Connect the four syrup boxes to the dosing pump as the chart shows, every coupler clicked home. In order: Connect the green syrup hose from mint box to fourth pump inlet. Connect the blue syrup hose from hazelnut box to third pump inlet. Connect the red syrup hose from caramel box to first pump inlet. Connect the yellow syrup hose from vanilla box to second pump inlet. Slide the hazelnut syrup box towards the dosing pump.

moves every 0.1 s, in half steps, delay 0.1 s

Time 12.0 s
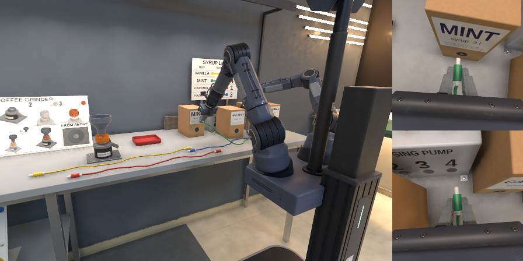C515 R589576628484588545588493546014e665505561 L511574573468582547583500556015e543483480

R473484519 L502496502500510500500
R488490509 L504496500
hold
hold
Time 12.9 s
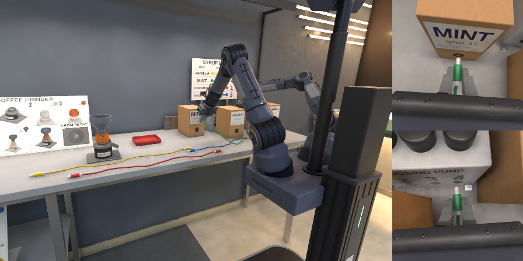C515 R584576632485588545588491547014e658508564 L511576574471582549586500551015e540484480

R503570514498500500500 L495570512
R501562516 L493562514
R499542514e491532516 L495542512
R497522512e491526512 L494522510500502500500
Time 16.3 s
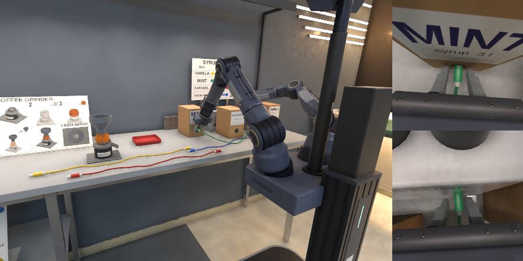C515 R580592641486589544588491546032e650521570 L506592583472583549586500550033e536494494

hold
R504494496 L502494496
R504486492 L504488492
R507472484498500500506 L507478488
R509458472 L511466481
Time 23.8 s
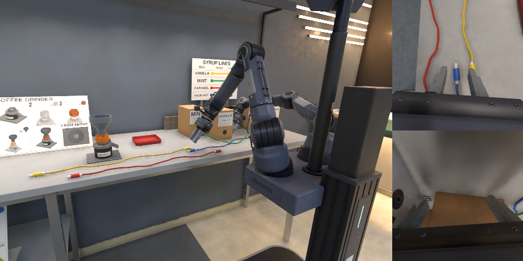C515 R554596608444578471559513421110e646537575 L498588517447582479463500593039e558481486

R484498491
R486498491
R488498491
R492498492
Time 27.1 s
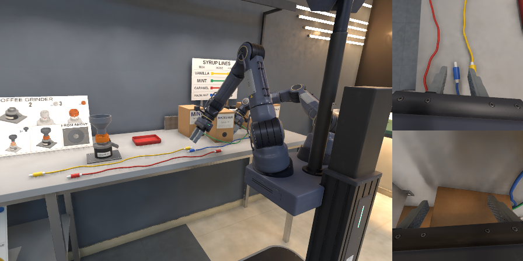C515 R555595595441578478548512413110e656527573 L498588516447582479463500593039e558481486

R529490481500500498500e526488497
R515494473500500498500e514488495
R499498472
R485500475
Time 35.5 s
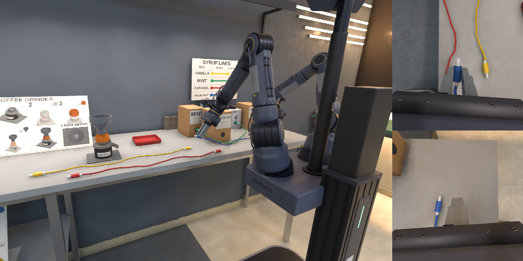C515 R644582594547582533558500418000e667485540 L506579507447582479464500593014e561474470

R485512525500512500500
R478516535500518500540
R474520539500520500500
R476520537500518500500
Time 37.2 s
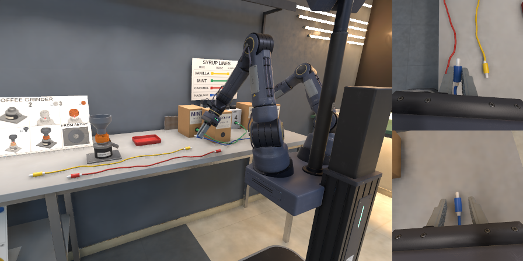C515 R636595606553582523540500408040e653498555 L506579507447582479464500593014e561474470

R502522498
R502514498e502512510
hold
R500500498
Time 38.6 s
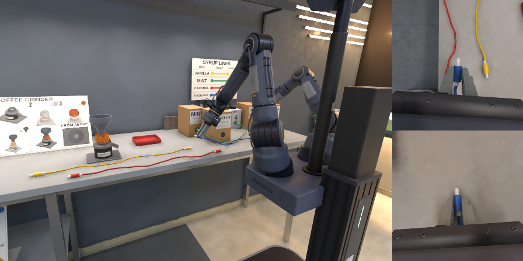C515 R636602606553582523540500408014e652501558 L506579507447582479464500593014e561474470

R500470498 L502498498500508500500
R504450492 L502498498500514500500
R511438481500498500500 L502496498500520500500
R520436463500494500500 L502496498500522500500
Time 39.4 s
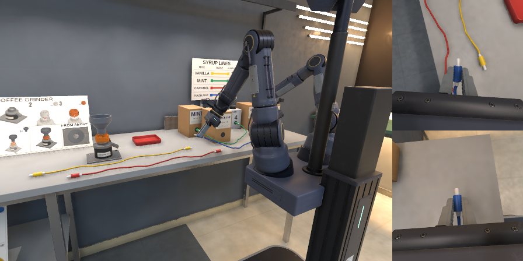C515 R642584595551582527546500411014e663487543 L507578507443582493488500599014e558473461

R521474443500482500500 L508496504500526500500
R497482472498476500500 L516496507500526500500
R478488495498470498500 L527498513500526500500
R459494516500468500500 L533498519500526500500
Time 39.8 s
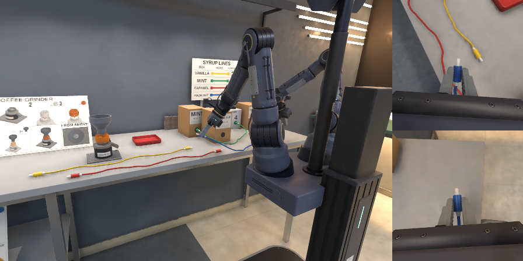C515 R646578583545582535562500421014e671480531 L510577508443582506510500599014e555472453

R449498528500466500500 L537500520500526500500
R445498530500464500500 L541500520502528500500
R443498531500464500500e493508518 L543498522502528500500
R441498531502464502500e495510520 L541498522500526500500
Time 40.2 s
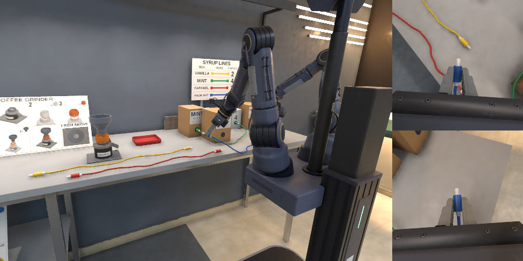C515 R635577589535582546580499440014e669481533 L518578513445582518531500595014e555472450

R445500530500464502500 L541500522500526500500
R445498528500464500500 L541500520500526500500
R443498529502462500500 L543498520500526500500
R441498529502462502500 L543498522500528498500
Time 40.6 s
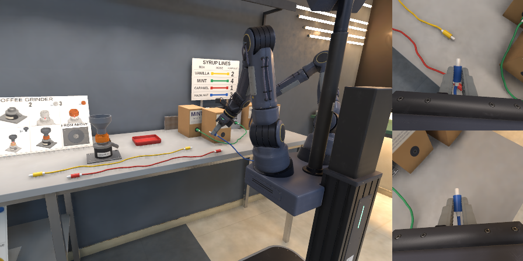C515 R622578596521582553593499464014e667483537 L527577518450582528549500587014e555472449

R443498529500464502500 L543498522500528498500
R443498529500464500500 L543498520500526500500
R445498528500464500500 L541500520502526500500
R443498529500464500500 L543500522502528500500
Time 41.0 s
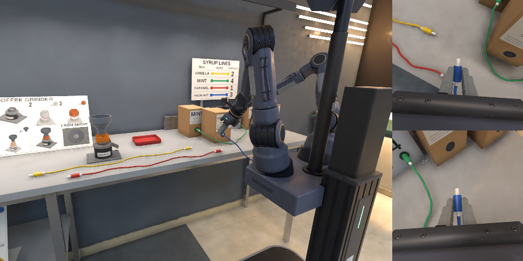C515 R609577603505582557600500491014e665485541 L536577524457582537565500576014e555472448

R443498527500464502500 L543498520500526500500
R443498527500464502500 L543498520500526500500
R443498527502464502500 L543498520500526500500
R441498527502464500500 L539498524500526500500
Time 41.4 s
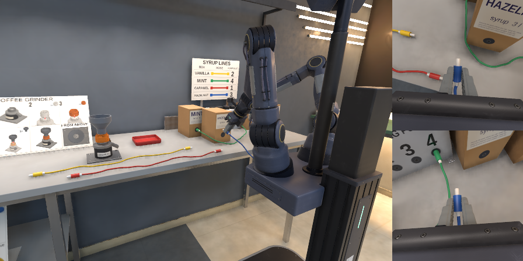C515 R597577609489582556598500518014e663488545 L545577529465582546579500561014e556472449

R443496527500466500500 L533496531500522498500
R441494533500470502500 L524494541500516498500
R440490539500476502500 L512490552500510500500
R440488545500486500500e472542539 L505486558
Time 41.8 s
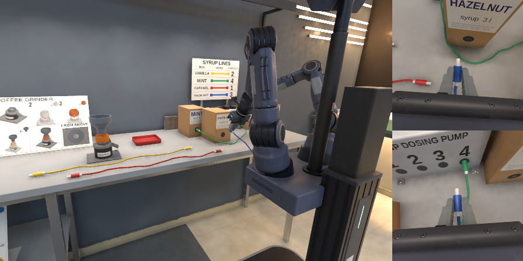C515 R584577616476582552591500542014e661494552 L551577537472582550587500549014e558472453

R444484547500494500500e466542536 L498486554502502500500
R460486536502498500500e469530523 L496490540
R473490521 L497492524
R488494509 L500494510
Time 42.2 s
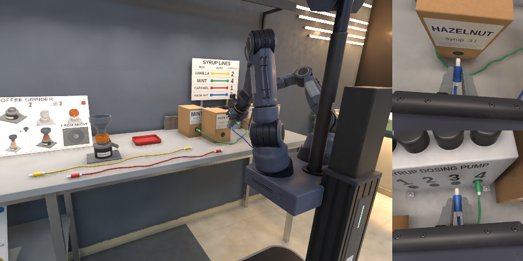C515 R573575625474582551589500546014e654502559 L551574548473582551588500547014e561472460

R496496500
hold
hold
L500510492500494500500
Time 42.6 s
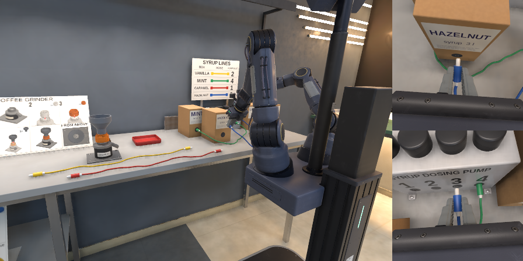C515 R572574626474582551589500546014e653503559 L551574548473582551588500547014e561472461

L499524482500486500500
L501540472500476500500e556502534
L500552464500468500500
L500558462500464500500
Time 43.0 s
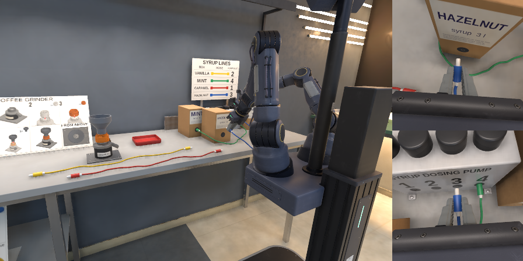C515 R572574626474582551589500546014e653503559 L551581544467582547581499559014e567472465

L500558462500466500500
L498554464498470500500
L499548472500476500500
L499540482500486500500
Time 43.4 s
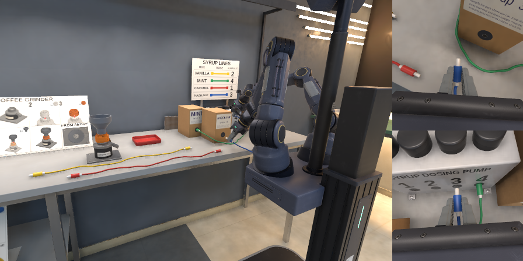C515 R572574626474582551589500546014e653503560 L551593537456582537564500577014e585477476

L502532492
L500522496
L500514498500500500510
L500506498500500500509
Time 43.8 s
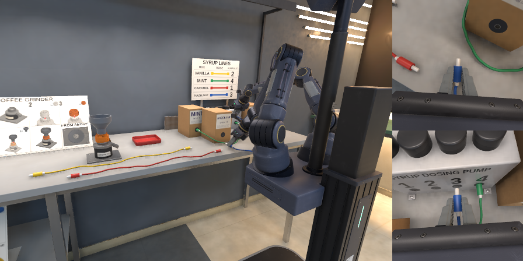C515 R572574626474582551589500546014e653503560 L551600536455582535561500579014e597482483

hold
hold
L500500498
hold
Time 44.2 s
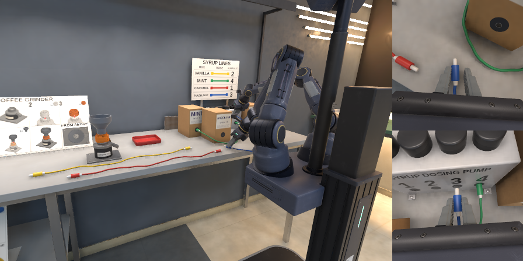C515 R572574626474582551589500546014e653503560 L551600536455582535561500579023e598483483

hold
L500502496
L502506496
L502508496
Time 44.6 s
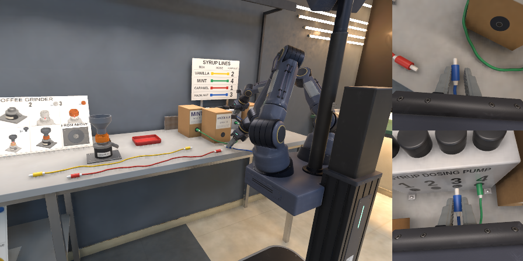C515 R572574626474582551589500546014e653503560 L551601535455582535561500579023e599484484

L502506498
hold
L500500498
L500500496502500500477
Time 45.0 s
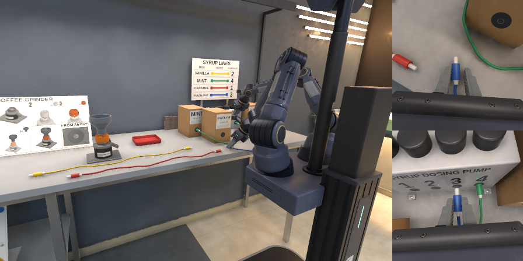C515 R572574626474582551589500546014e653503560 L551602535454582535561500579023e603486485

hold
L500498498500500500500
hold
hold
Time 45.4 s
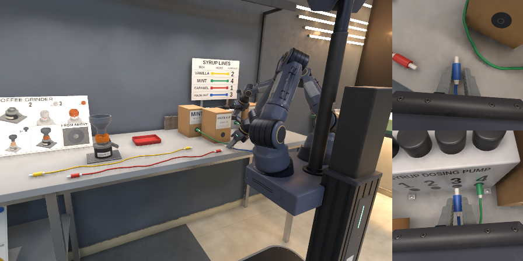C515 R572574626474582551589500546014e653503560 L551602535455582535561500579016e605487484

hold
hold
hold
L500486498
L500470498
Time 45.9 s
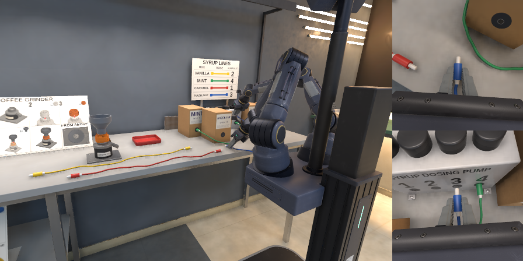C515 R572574626474582551589500546014e653503560 L551602535454582535561500579015e604486485

L498454502500504500500
L498440508500510500500
L499440518500518500500
L499446526500524500500
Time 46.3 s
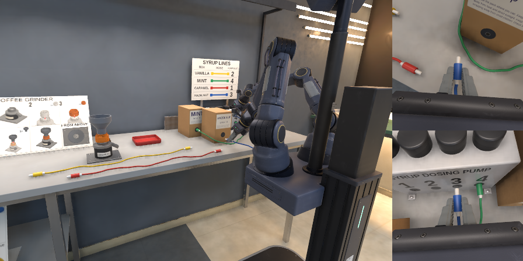C515 R572574626474582551589500546014e653503560 L551591537457582537565500576015e586477476

L501448532500528500500
L501450532500530500500
L501454530500530500500
L501458528502528500500
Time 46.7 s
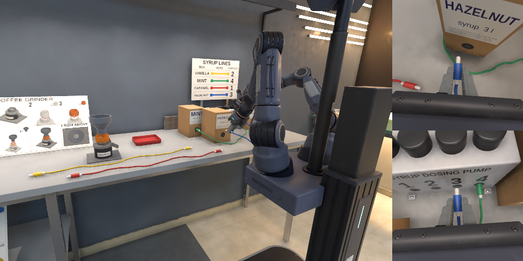C515 R572574626474582551589500546014e653503560 L551580544466582545580500560015e571473467

L501468520502522500500
L501478514500514500500
L500488506500506500500
L500496500
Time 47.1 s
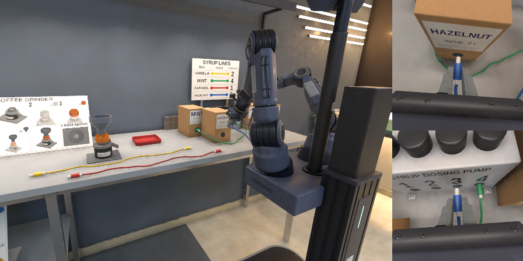C515 R572574626474582551589500546014e653503559 L551574548472582550588500548015e562472462

hold
hold
hold
R500512502 L500514500500502500500
R498532504 L498532502
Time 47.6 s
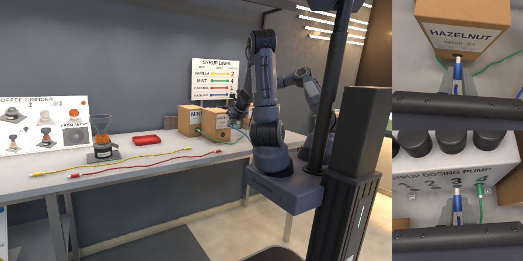C515 R572574626474582551589500546014e653503560 L551574548473582550588500548015e562472462

R494556510498498500500 L494556508498502500500
R493568512 L492568510
R495560514 L492560510498502498500
R493542512 L494542508
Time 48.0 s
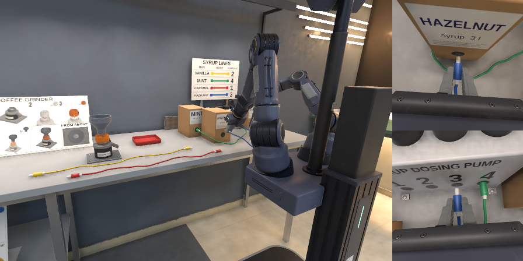C515 R571585629473582550589500546014e650508563 L550585550473582550588500547015e570474473

R493518512 L492520508
R493504512 L493506512
R493498512 L491500514
R491498512 L491500512
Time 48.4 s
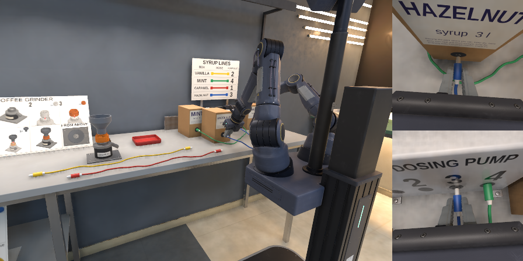C515 R570591631473582550589500547014e647512565 L548591553474583549589500546015e576478481

R491500516 L491500514
R491498522 L487498519
R491498520 L487500519
R491500520 L489500517
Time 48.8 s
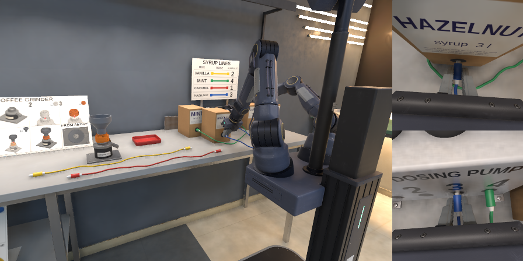C515 R568592634474583549588500547014e645515566 L547591556475583549589500546015e571478483

R491502520 L489502519
R493504516 L489502517
R493506516 L491504512
R493508518
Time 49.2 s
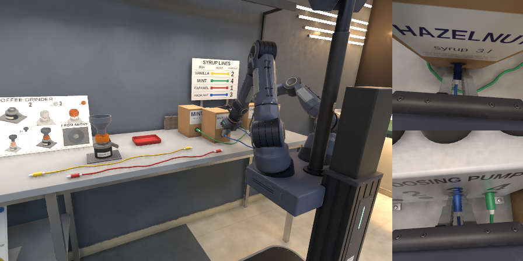C515 R567592635474583549589500547014e644517567 L546591557475583549589500546015e570479484

L491506512
R493510518
hold
hold
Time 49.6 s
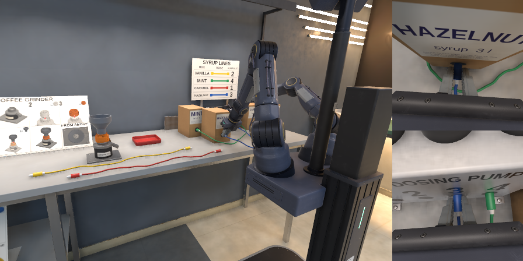C515 R567592635474583549589500547014e644517567 L546591557474583550589500546015e570479485

R496504510 L494502508
R500500504e508498500 L498500502
R502498498e508496500 L500500498
R502498498e504498500 L502498496
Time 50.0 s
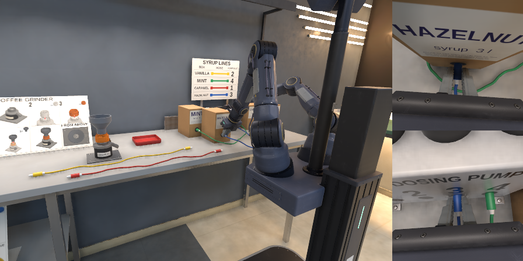C515 R567592635473582550588500547014e645516567 L546591557474583549589500546015e570479484

Re500500502 L500498498
R498498502 L498498500
hold
hold
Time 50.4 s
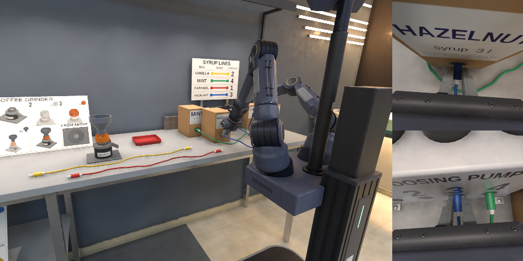C515 R567592635473582550588500547014e645516567 L546591557474583549589500546015e571479484

hold
R500498500502500500518 L500498500500500500518
hold
R500498500500500500500
R500498500
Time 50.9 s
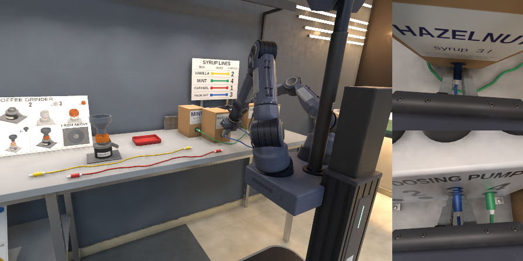C515 R567592635473582550588500547021e645516567 L546591557474583549589500546015e571479484

hold
hold
R502496496
R504490492 L502492494
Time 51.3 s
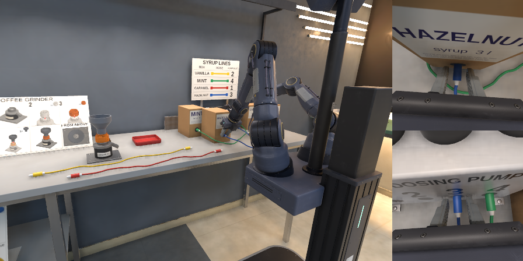C515 R567592636473582550588500547032e645516567 L546591557474583549589500546033e571478484

R505480488 L505482488
R509464480 L509468480
R513454469500502500500 L509456472500498500500
R518454459498508500500 L498454462500492500500
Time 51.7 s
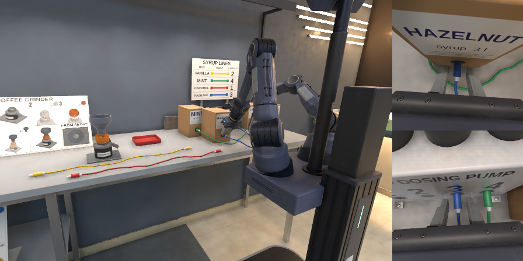C515 R568589634473582550588500547032e647512565 L547589556474583549589500546033e567476479

R522458451498514498503 L484460455500486500500
R524470445500522498500 L460472448498480500500
R527482439500528500500e500458466 L437482443500472500503
R527490435500532500500e496464466 L425490439500466500500
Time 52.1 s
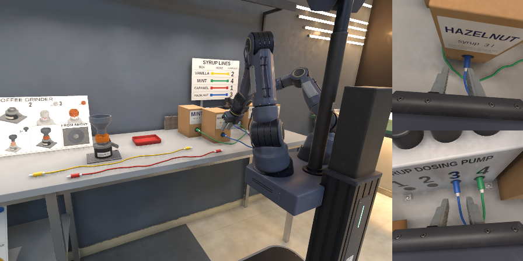C515 R573579623479583552593500537032e650502558 L543579546470583546584500555033e560473465

R531492431500536498500e490466464 L421492435500466502500
R529492429500538500500 L417494434500464502500
R529494431500536500500 L419494436500464500500
R529494431500536498500 L419494436500464500500
